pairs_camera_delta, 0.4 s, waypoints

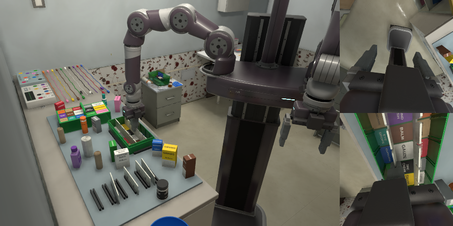R -170 73 1187, -3 86 50, -83 26 -49, 2. L 374 89 694, -2 86 50, -96 -16 24, 94. Base. Camera 718, 2 -86 -50

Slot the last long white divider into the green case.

R: position x=-1 y=-1 z=+0 rotation rx=+0.0 ry=+0.1 rz=-0.1 grip=+15 | L: position x=-2 y=+0 z=+0 rotation rx=+0.0 ry=+0.1 rz=-0.1 | base forward=+0 left=+0 turn_left=+0.0
